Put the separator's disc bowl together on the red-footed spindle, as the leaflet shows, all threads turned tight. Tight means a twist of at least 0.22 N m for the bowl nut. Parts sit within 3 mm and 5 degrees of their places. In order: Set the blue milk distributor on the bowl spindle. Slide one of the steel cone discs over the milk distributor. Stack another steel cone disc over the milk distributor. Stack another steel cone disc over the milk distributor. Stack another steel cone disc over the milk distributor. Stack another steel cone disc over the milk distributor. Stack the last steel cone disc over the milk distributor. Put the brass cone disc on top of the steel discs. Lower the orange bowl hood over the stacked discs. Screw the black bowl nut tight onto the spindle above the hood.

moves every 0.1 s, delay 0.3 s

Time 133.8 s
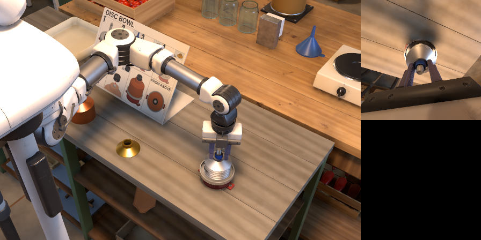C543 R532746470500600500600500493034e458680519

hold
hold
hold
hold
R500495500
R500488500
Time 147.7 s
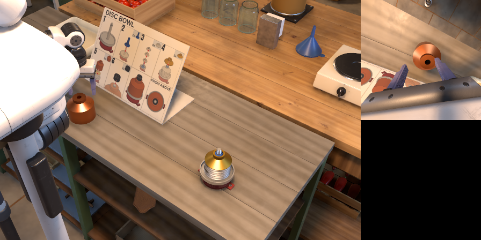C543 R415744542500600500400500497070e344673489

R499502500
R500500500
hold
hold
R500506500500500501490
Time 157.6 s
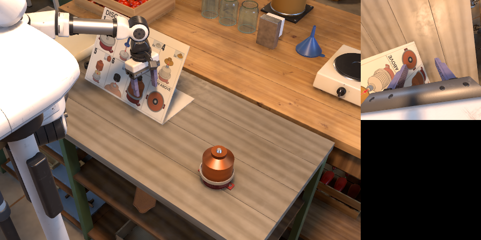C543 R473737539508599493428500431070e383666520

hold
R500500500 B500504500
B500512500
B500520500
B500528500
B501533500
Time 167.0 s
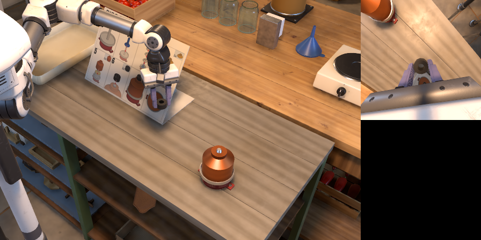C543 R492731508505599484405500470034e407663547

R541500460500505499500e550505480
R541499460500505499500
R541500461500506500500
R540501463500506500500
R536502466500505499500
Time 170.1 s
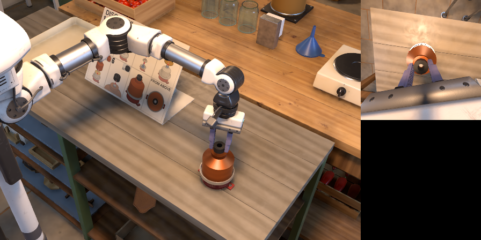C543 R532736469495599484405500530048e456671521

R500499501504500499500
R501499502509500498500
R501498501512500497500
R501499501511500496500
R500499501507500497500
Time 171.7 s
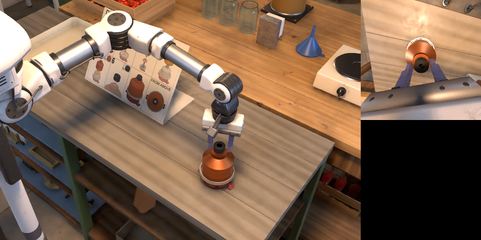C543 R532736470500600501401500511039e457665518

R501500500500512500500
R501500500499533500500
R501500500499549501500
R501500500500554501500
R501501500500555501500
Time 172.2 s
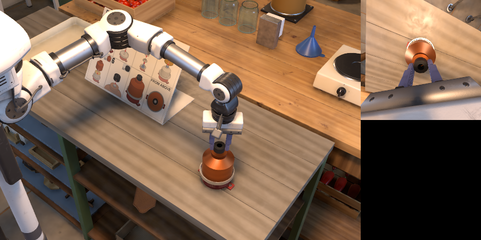C543 R532736470500600501401500515034e457665518

R501501500500555501500
R501501500500555501500
R500501500500555501500
R500501500500555502500
R500501500500555502500
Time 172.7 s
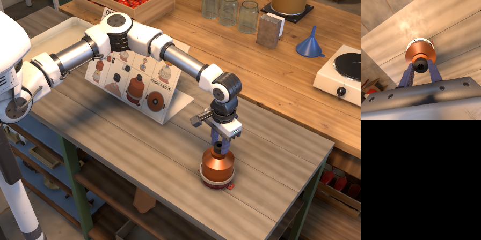C543 R532736470501600500456500590034e457668519

R501501500500555501500
R501501500500554501500
R501501500500554501500
R500501500499554501500
R500501500499555501500
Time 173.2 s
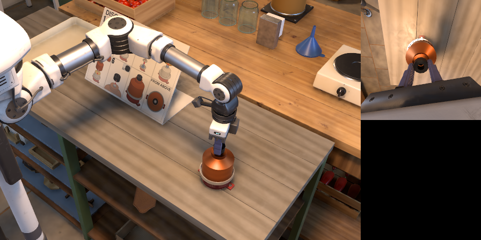C543 R532736470500600500551500586034e458671519

R501501500499555501500
R501501500499554501500
R501501500499554501500
R501501500499554501500
R501501500500554502500
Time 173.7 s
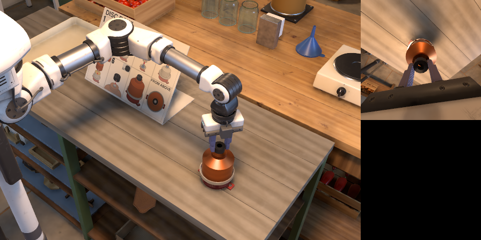C543 R532736470500600501600500505034e458673520

R501501500500554502500
R501501500500555501500
R501501500500555501500
R501501500500554501500
R501501500500554501500
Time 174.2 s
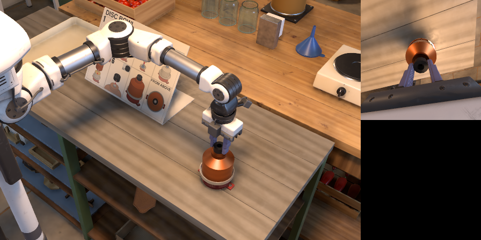C543 R532736470500600500560500420034e457674520

R501501500500554501500
R501501500500543501500
R501501499500522500500
R501500499500506500500
hold
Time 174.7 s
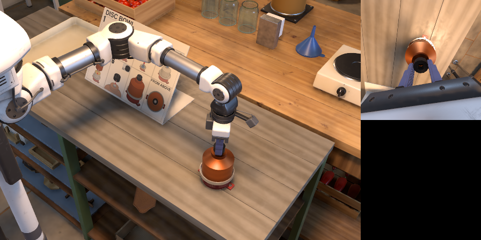C543 R532736470500600500468500405034e458675520

hold
R501500499500500500511
hold
hold
hold
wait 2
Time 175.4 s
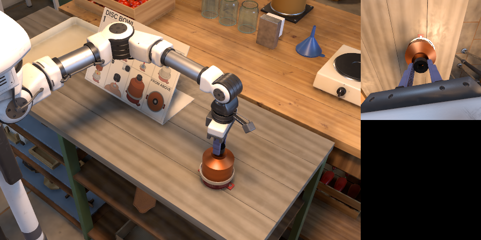C543 R532736470499600500457500410034e458675520

R500500500500488499500
R500500500500467499500e501503500
R500500501500452500500
R500501500500446500500
R500501500501446499500
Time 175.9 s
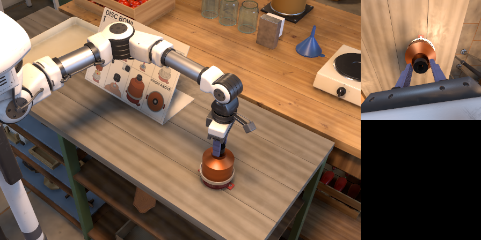C543 R532736470500600500469500405045e458675520

R500500500501446499500
R500500500500446499500
R500500500500446499500
R500500500501446500500
R500500500500446500500
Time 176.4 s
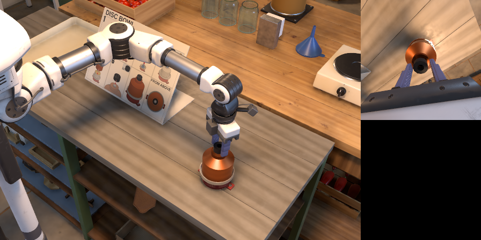C543 R532736470500600500560500420045e458675520

R500500500500446499500
R500500500501445499500
R500500500501445499500
R500500500500446499500
R500500500500446499500
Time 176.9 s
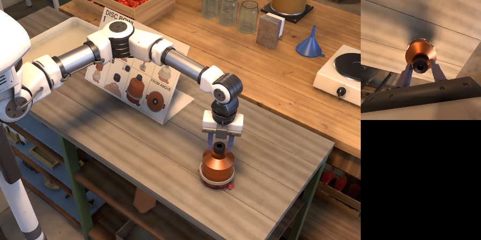C543 R532736470500600500600500506045e458673520

R500500500500446499500
R500500500500446499500
R500500500500446500500
R500500501501446500500
R500500500501446499500
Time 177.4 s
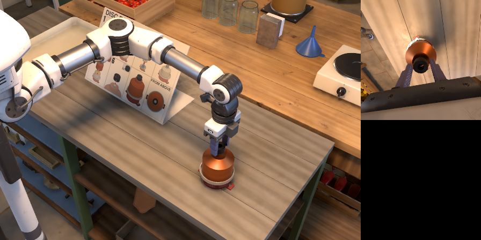C543 R532736470500600500550500586045e458671520

R500499500501446499500
R500499500500446499500
R500500500500446499500
R500501500500446499500
R500500500500446500500
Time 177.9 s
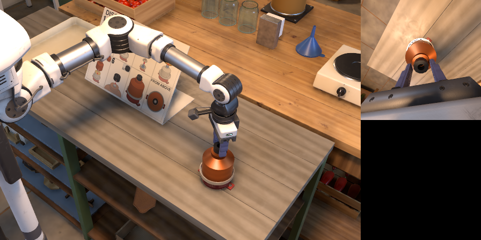C543 R532736470500600501456499590045e458668519

R500500500500446500500e500498499
R500500500501457500500
R500500500501478500500
hold
hold
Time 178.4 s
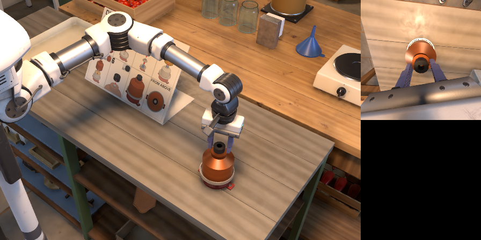C543 R532737470500600500401500515045e458666518

R500500501500500500475
hold
R500500500
hold
hold
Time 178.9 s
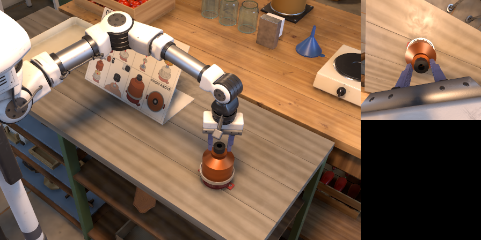C543 R532736470499600501400499504045e458666518

hold
hold
hold
R501500500500512499500
R501500500499533500500
R501500500499549500500
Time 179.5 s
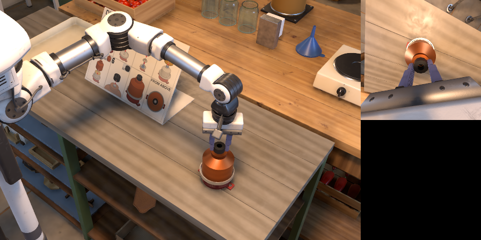C543 R532736470499600501400499504034e458666518

R501500500499554500500
R501500500499554501500
R501500500499554501500
R501500500499555501500
R500500500499555501500
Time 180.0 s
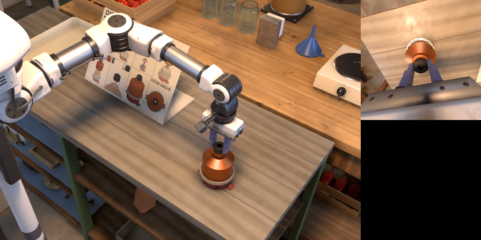C543 R532736470500600500433500574034e458668519

R500500500499554501500
R500500500499554501500
R500501500499554501500
R500501500499554501500
R500501500499555502500
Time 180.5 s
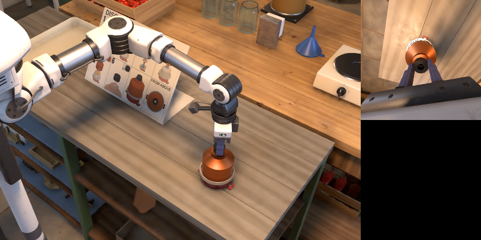C543 R532736470500600501524499597034e458671519

R500501500500555502500
R500501500500554502500
R500501500499554502500
R500501500499554502500
R501501500500554502500
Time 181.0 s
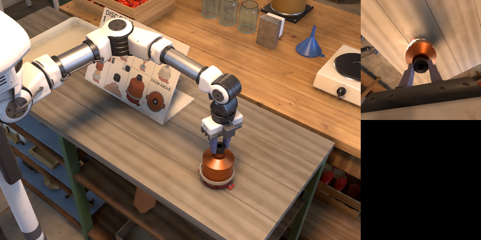C543 R532737470501600501594499533034e457672520

R501501500500555502500
R501501500500555502500
R501501500500554502500
R501501500501554502500
R501501500501554502500
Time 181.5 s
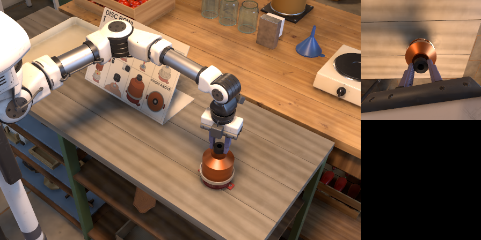C543 R532737470501600500580499440034e457674520

R501500500501554501500
R501501500501555501500
R501501500500555501500
R501501500500543501500
R501500499501522501500
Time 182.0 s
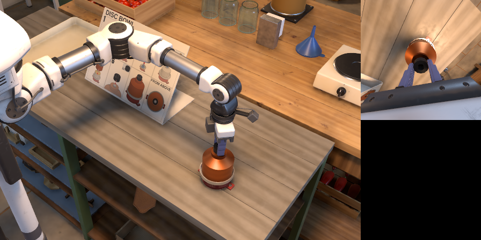C543 R532737470500600500494500400034e457675520

hold
hold
R501500499500499500511
hold
hold
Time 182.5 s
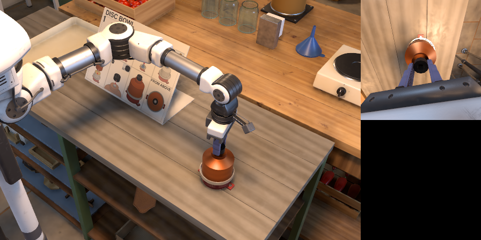C543 R532737470500600500457500410034e458675520

R501500499500500500500
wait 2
R500500500500496500500
R500501500500478500500e499503501
R500501500501458499500
R500500500501448499500
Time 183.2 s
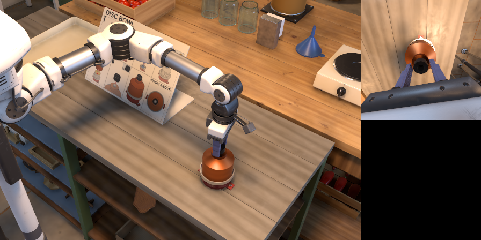C543 R532737470500600500457500410045e458675520

R500499500500446499500
R500500500500446500500
R500500501500446500500
R500500500501446499500
R500500500501445499500
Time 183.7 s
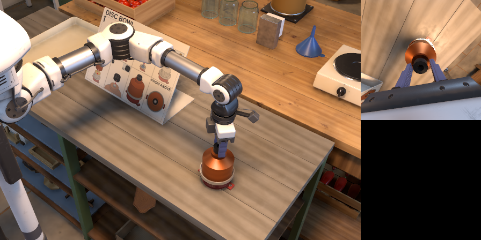C543 R532737470500600500534500406045e458675520

R500500500500445499500
R500500500500446499500
R500500500500446499500
R500500500500446499500
R500500500500446500500
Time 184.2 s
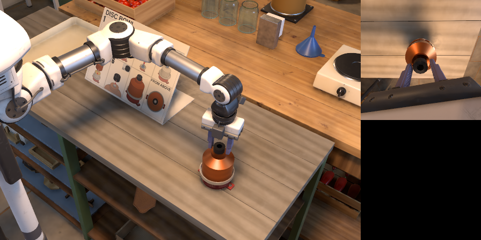C543 R532737470500600500597500477045e458673520

R500500500501446500500e501501499
R500500500501446499500
R500500500501446499500
R500500500500445499500
R500500500500445499500
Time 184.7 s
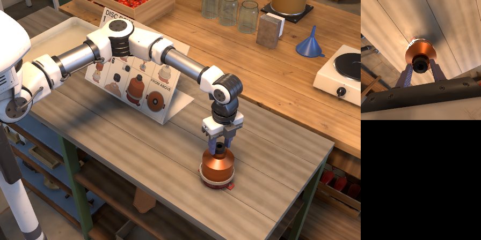C543 R532737470500600501574500568045e458673519

R500500500500446499500
R500500500501446499500
R500500500501446500500
R500499500500446500500
R500499500500446499500
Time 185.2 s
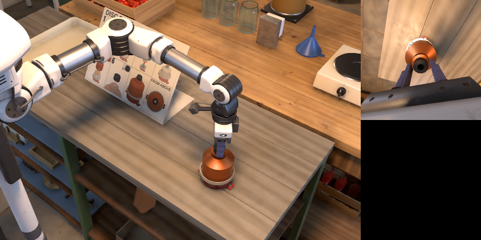C543 R532737470500600500484500599045e458671519

R500500500501445499500
R500500500501445499500
R500500500500449499500
R500500501500468500500
R500500501500488500500
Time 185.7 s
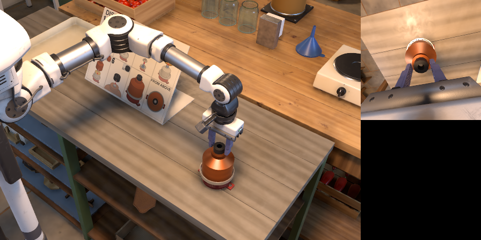C543 R532737470500600501409499541045e458668519

hold
R500500500500500500475
hold
hold
hold
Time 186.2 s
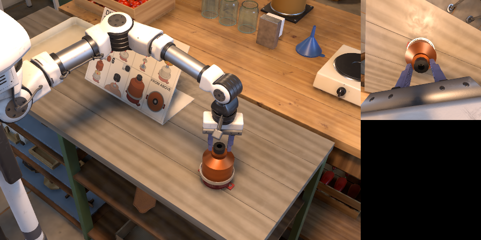C543 R532737470500600500400500504045e458667519

R501500500500504500500
R501500499500522500500
R501500499500542500500
R501501499499553500500
R501501499499555501500
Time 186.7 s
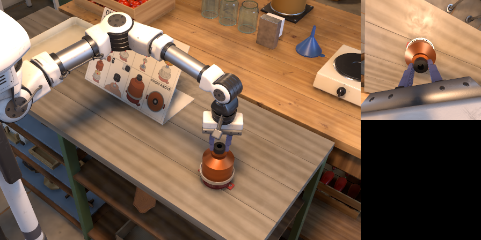C543 R532737470499600500400499509034e458667519

R500501499499555501500
R500501499499555501500
R500501500500555501500
R500501500500554501500
R500501500500554501500
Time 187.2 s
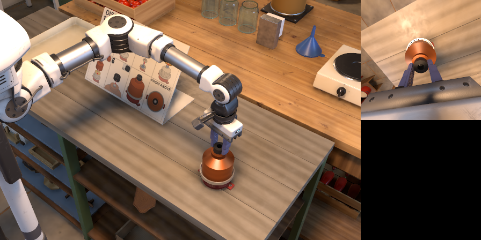C543 R532737470500600500448500586034e458670519

R500501500500554501500
R500501500499555501500
R500501500499555502500
R500501500500554502500
R500501500500554501500
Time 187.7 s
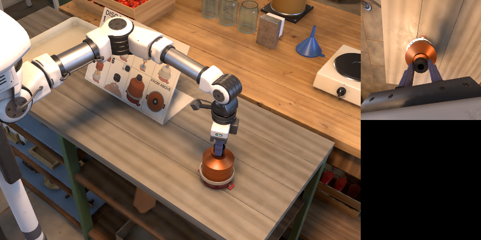C543 R532737470501600500543499590034e458672520

R500501500499554501500
R500501500499554502500
R500501500499555502500
R501501501500555502500
R501501501500554501500
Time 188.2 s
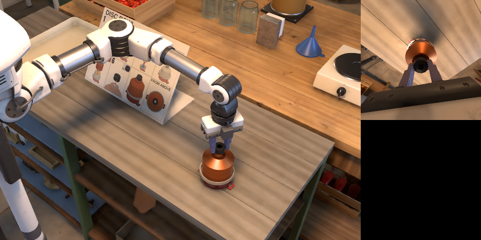C543 R532737470501600500599499515034e458673520

R501501501500554501500e500505500
R501501500500554501500
R501501500500554501500
R501501500500554501500
R501501500500555501500
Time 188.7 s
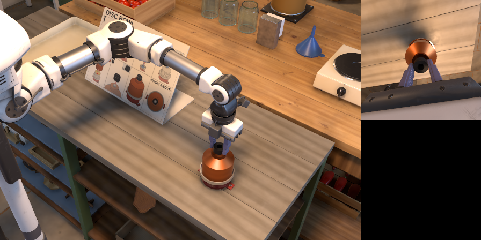C543 R532737470500600500567500426034e457675520

R501501500500555501500
R501501500500551501500
R501501499500532501500
R501501499500512500500
hold
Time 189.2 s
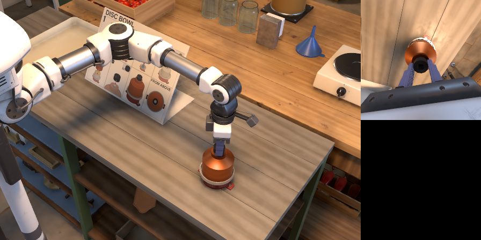C543 R532737470500600500475500403034e458676520

hold
R501500499500500500510
hold
hold
hold
R500500500500488500500
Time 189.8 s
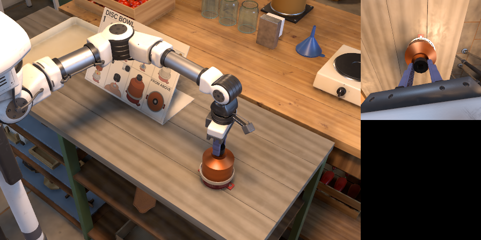C543 R532737470500600501457500410034e458676520

R500500500500467499500
R500500500500452499500
R500500500500447499500
R500500500500446500500e500500500
R500500500500445500500
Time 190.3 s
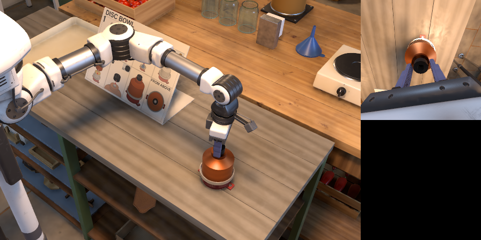C543 R532737470500600500486500401044e458675520

R501500500501446499500
R500500500501446499500
R500500500500446499500
R500500500500446499500
R500500500500446500500
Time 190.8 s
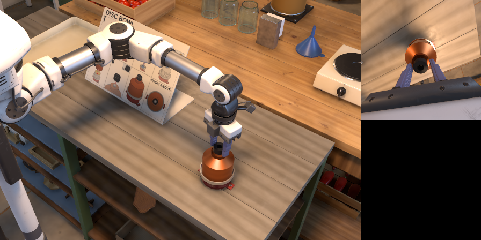C543 R532737470500600501574500433044e458674520

R500500500500446500500e500500500
R500500500501446499500
R500500500501446499500
R500500500501446499500
R500500500500445499500
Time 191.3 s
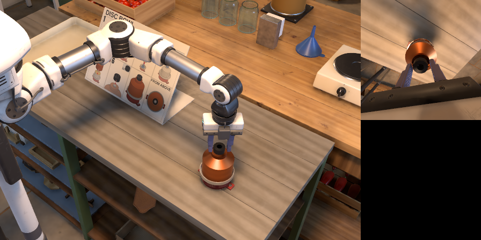C543 R532737470500600500597500524044e458673520

R500500500500445499500
R500500501500446499500
R500500500500446500500
R500500500500446500500
R500500500501446499500
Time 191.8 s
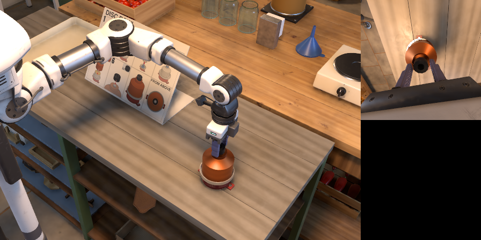C543 R532737470500600500533500594044e458671520

R500500500501446499500
R500500500501446499500
R500500500500446499500
R500500500500446499500e500499500
R500500500500446500500
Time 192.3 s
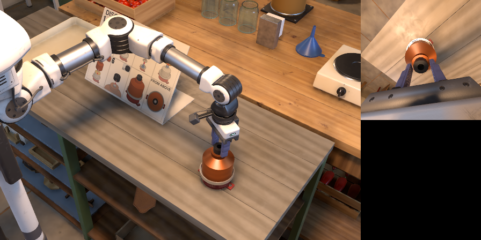C543 R532737470500600500440500580044e458669519

R500500500500457500500
R500499500500478500500
hold
hold
R500501500500500500475
